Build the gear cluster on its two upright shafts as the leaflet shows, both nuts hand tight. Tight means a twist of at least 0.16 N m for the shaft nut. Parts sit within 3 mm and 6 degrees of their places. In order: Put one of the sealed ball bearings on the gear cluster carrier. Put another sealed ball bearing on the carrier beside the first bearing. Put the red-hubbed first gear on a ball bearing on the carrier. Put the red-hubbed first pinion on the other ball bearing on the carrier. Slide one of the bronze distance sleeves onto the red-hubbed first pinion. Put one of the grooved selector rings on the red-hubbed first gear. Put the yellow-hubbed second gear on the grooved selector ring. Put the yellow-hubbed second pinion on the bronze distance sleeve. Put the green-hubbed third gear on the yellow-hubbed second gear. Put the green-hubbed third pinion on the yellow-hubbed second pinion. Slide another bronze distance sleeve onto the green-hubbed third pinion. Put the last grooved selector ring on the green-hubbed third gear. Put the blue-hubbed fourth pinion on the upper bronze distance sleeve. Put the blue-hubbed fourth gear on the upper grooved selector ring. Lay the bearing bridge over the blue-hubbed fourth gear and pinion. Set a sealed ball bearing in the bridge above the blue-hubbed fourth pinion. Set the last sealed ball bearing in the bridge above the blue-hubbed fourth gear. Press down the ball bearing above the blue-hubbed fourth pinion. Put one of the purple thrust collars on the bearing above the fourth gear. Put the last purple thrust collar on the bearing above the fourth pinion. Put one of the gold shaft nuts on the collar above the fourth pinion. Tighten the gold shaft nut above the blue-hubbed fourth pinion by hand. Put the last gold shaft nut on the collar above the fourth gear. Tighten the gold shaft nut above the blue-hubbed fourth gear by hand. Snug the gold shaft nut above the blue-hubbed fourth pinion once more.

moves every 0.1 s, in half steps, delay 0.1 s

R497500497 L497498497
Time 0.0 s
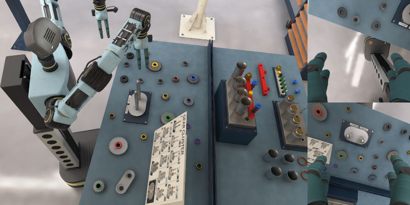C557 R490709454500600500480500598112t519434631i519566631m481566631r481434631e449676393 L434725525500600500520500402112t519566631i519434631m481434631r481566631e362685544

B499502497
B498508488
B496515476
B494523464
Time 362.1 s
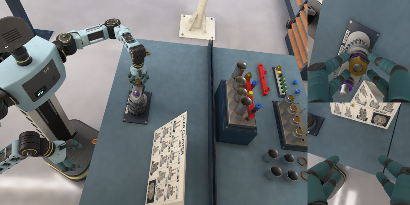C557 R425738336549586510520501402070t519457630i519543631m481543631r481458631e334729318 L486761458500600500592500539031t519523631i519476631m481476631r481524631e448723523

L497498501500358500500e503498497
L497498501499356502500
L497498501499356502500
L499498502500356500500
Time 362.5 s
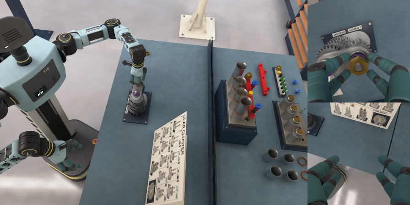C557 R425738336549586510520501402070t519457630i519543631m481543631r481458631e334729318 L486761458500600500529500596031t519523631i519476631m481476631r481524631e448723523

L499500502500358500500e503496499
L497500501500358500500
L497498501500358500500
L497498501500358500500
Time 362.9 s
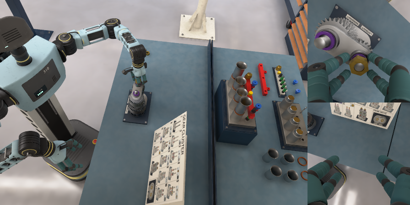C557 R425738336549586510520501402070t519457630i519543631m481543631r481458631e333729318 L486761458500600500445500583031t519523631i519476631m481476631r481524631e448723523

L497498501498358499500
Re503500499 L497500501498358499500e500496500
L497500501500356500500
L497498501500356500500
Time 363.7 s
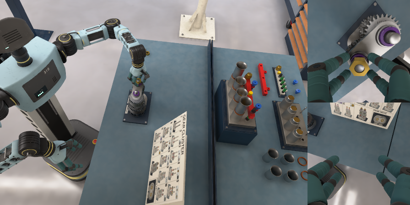C557 R425738336549586511520501402070t519457630i519543631m481543631r481458631e333729318 L486761458500600500428500430031t519523631i519476631m481476631r481524631e448723523

Re508504501 L497498501501432498500
Lt500495500i500505500m500505500r500495500
L497500501500496500500t500495500i500505500m500505500r500495500
Lt500495500i500505500m500505500r500495500
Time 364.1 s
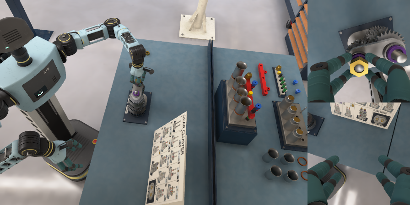C557 R425738336549586510520501402070t519457630i519543631m481543631r481458631e334729318 L485761458500600500462501408021t519518631i519481631m481481631r481519631e448722523

Lt500495500i500505500m500505500r500495500
Lt500495500i500505500m500505500r500495500
Lt500495500i500505500m500505500r500500499
L500498500500526500500t500495500i500505500m500505500r500501500
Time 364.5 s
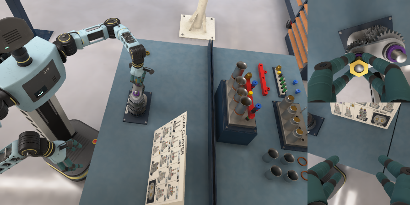C557 R425738336549586510520501402070t519457630i519543631m481543631r481458631e334730318 L485761458500600500461500408010t519513631i519487631m481486631r481515632e448723523

L500498500500572500500t500494500i500501500m500506500
L498498499498614499500t500493500i500499500m500507500
L498500499498636499500t500493499m500508499
L500500500500642500500t499496498i500503499m500505498r500497499
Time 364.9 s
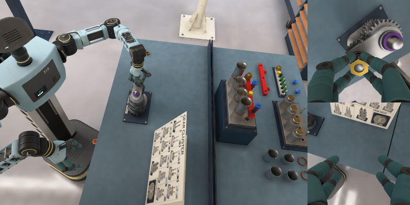C557 R425738336549586510520501402070t519457630i519543631m481543631r481458631e334730318 L485761458500600500425500434006t519509633i519487632m481488633r481517632e448723523

L500500500500644500500t499492495i500511496m500512494r500490496e498498499
L500500500500644500500t499487493i500518492m500518490r500483493
L497500501500642500500t499484492i500520490m500522488r500481491
L497498501500642500500r500482492
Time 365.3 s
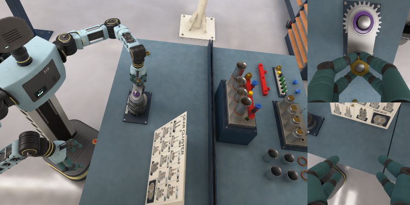C557 R425738336549586510520501402070t519457630i519543631m481543631r481458631e334729318 L486761458500600500401500516001t520508631i519491630m481491631r481513630e448723523

L497498501500642500500m500520490
L497498501500642500500
L499498502500642500500e503498497
L498498504500642500500
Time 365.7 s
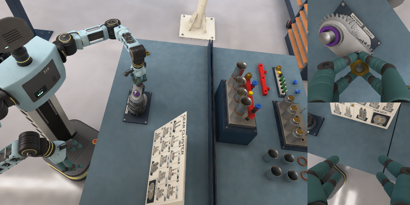C557 R425738336549586511520501402070t519457630i519543631m481543631r481458631e334729318 L485761458500600500449500586000t521506631i519491630m481492631r481513630e448724523

L498498504500642500500
L501498503500642500500
L501498503500642500500e503498497
L501498503500642500500
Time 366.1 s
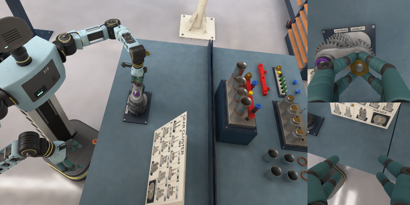C557 R425738336549586511520501402070t519457630i519543631m481543631r481458631e333729318 L485761458499600500533500594000t521506631i519491630m481492631r481512630e448724523

L501498503500642500500
L501498503500644500500
L501498503499644497500
L502498501499642497500e502496501
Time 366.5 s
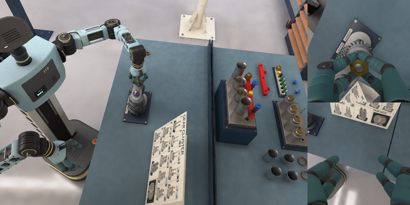C557 R425738336549586511520501402070t519457630i519543631m481543631r481458631e333729318 L485761458499600500594501535000t521506631i519490631m481491631r481512630e448724522

L502498501501642498500
L502498501500642500500
L502496501500642500500
L502496501500616500500t499491495i500516492m500517491r500486494
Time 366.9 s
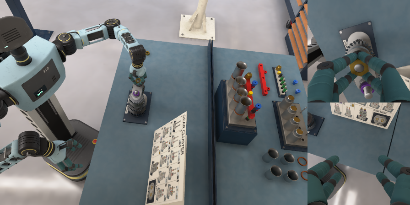C557 R425738336549586510520501402070t519457630i519543631m481543631r481458631e334729318 L485761458499600500587501450000t521505630i519490631m481491631r481512630e448723523

L502496501499570497500t499502498i500505497m500505496r500496498
Lt499514500i500491500m500491499r500507500
Lt498516501i500487501m500486500r500511501
L502498501500500500500t499517501i500486500m500486500r500512501
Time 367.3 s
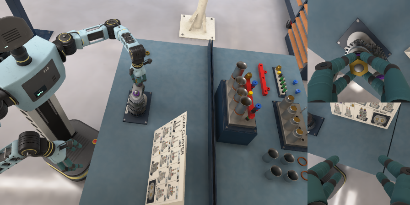C557 R425738336549586511520501402070t519457630i519543631m481543631r481458631e334729318 L485761458500600500559500419011t520513630i519486630m481486631r481515630e448724523

Lt498508501i500491500m500488500r500508501
L497500501i500497500m500493500r500503501
Lt499499500m500499500
L496498500500474500500t500499500m500502500
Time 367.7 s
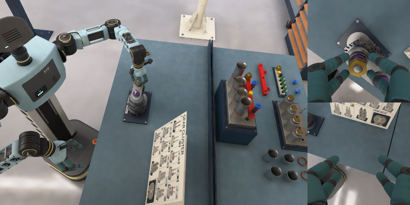C557 R425738336549586510520501402070t519457630i519543631m481543631r481458631e333729318 L486761458500600500559500419033t518524631i519476631m481473631r481524631e448724523

L497498501500428500500m500503500e503496499
L497498501500386500500
L499498502500364500500
L497498501500358500500
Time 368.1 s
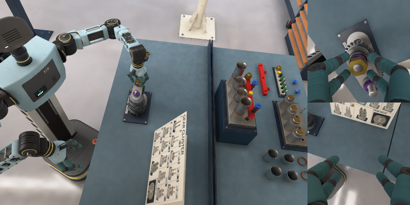C557 R425738336549586510520501402070t519457630i519543631m481543631r481458631e333729318 L486761458500600500589500454031t518524631i519476631m481476631r481524631e448723523

L497500501500358500500e503498499
L497500501500358500500
L497498501500358500500
L500498500500356500500
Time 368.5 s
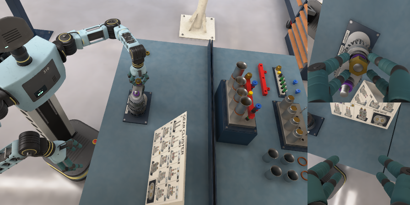C557 R425738336549586510520501402070t519457630i519543631m481543631r481458631e333729318 L485761458500600500592500539031t518524631i519476631m481476631r481524631e448723523

L498498499500356500500e503498497
L497500501500358500500
L497500501500358500500
L497498501500358500500
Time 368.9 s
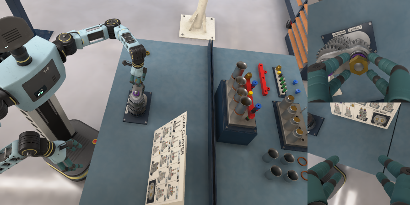C557 R425738336549586510520501402070t519457630i519543631m481543631r481458631e333729318 L486761458500600500529500596031t518524631i519476631m481476631r481524631e448723523

L499498502500356500500e503498499
L497498501500358500500
L497500501498358499500
L497498501498358499500
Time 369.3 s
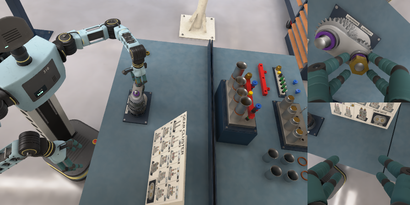C557 R425738336549586510520501402070t519457630i519543631m481543631r481458631e333729318 L486761458500600500444499583031t518524631i519476631m481476631r481524631e448723523

Re503500499 L497498501498356499500e500496500
L499498502500356500500
L499498502500358500500
L497498501500358500500
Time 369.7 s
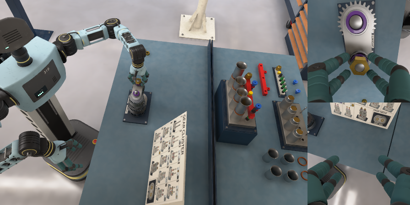C557 R425738336549586510520501402070t519457630i519543631m481543631r481458631e333729318 L486761458500600500400500510031t518524631i519476631m481476631r481524631e448723523

L497500501500358500500
L497500501500358500500
L497500501500358500500e500498500
Re508504501 L497498501500384500500t500495500i500505500m500505500r500494500
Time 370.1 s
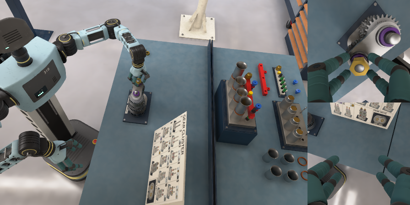C557 R425738336549586510520501402070t519457630i519543631m481543631r481458631e333729318 L486761458500600500428500430031t518524631i519476631m481476631r481524631e448723523

L497498501501432498500
Lt500495500i500505500r500494500
Lt500495500i500505500m500505500r500494500
Lt500495500i500505500r500494500
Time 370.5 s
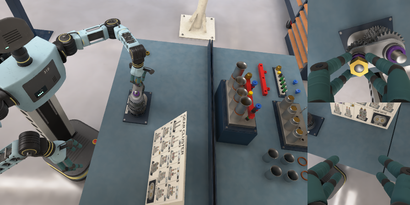C557 R425738336549586511520501402070t519457630i519543631m481543631r481458631e334729318 L486761458500600500462500407021t518518631i519481631m481481631r481518631e448723523

L497500501t500495500i500505500m500505500r500494499
Lt500495500i500505500m500499500r500500499
Lt500495500i500505500
L499500502500528500500t500495500i500505500
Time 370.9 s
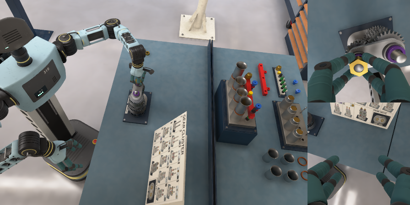C557 R425738336549586510520501402070t519457630i519543631m481543631r481458631e334729318 L485761458500600500462501408010t519513631i519487631m481483631r481515631e448723523

L499500502499574502500t500494500i500502500
L497500501499614502500t500494500i500499500e498496499
L497500501499634502500t500497498i500505498m500505499r500496499
L497500503500642500500t500494496i500513495m500512496r500488496
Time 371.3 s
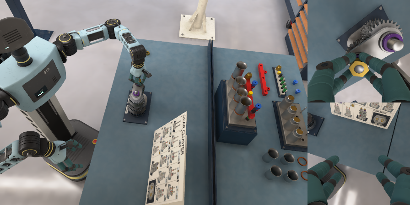C557 R425738336549586511520501402070t519457630i519543631m481543631r481458631e334729318 L486761458500600500425500434003t519507632i519487632m481481631r481517631e448723523

L496500505500644500500t499491494i500520491m500519493r500480492
L496498505500644500500t499490494i500520490m500519492r500479491
L496498505500644500500t499492496
L498498505500642500500e503498497
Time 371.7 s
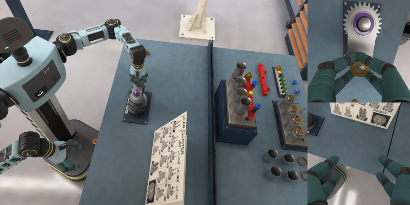C557 R425738336549586511520501402070t519457630i519543631m481543631r481458631e333729318 L486761458500600500401500516000t519503628i519491631m481485630r481516631e448723523

L498498505500642500500m500516493
L499498506500642500500
L501498507500644500500
L502498505500644500500e503498497
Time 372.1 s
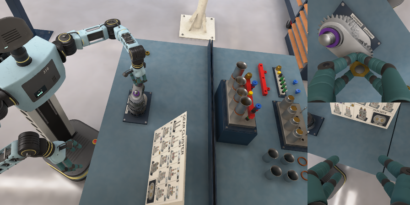C557 R425738336549586511520501402070t519457630i519543631m481543631r481458631e333729318 L485761458500600500449500586000t519503628i519491631m481485630r481516631e448723523

L504498506500642500500
L504498506500642500500
L505498504500642500500
L505498502500642500500
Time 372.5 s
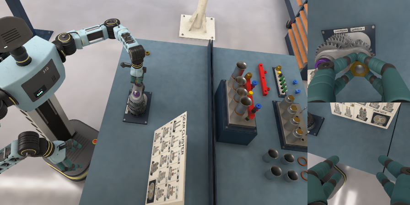C557 R425738336549586511520501402070t519457630i519543631m481543631r481458631e333729318 L484761458500600500533500594000t519503628i519491631m481485630r481516631e448724523

L505498502500642500500e503496499
L506496501500644500500
L506496501500644500500
L505496498499644497500
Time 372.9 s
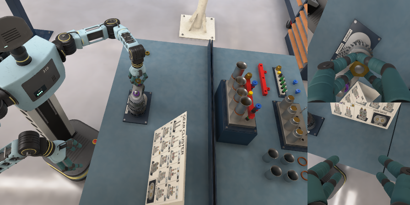C557 R425738336549586510520500402070t519457630i519543631m481543631r481458631e334729318 L485761459500600500594500535000t519503628i519491631m481485630r481516631e448723523

L503496497499642497500
L502496496499642497500e502496501
L502496496500642500500
L500496496500618500500t499496498i500516492m500515494r500483493
